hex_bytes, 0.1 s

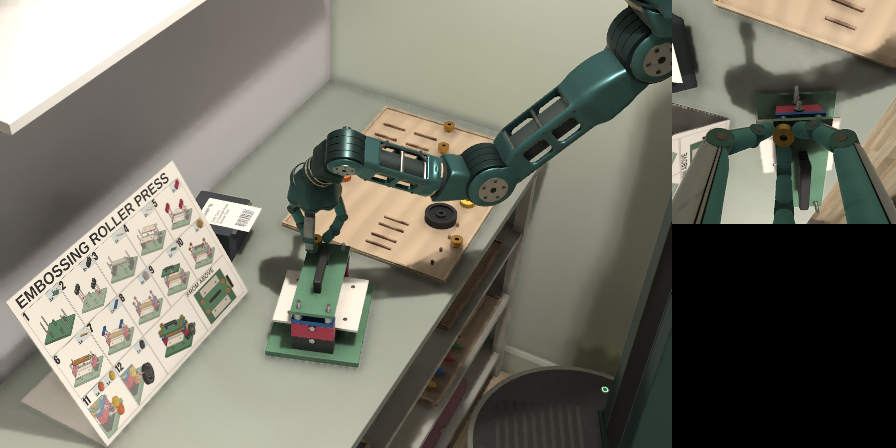R -26 1166 1329, 1 100 0, 74 -1 -67, 25, tips 0 -22 152, 18 10 152, -18 10 152. Base. Camera 1303, 1 65 76, 100 -1 0

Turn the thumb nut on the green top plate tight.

80080080080B7FA797F7080082D7EC7C97DE7E08347E27E5800800800
